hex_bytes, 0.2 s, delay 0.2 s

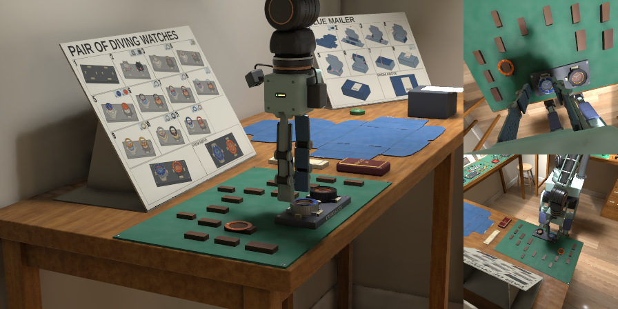R 94 335 1212, 1 100 0, 47 -1 88, 53. Base. Camera 399, 0 23 97, 100 2 0

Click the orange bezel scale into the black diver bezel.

9266838458008008009DC800800800
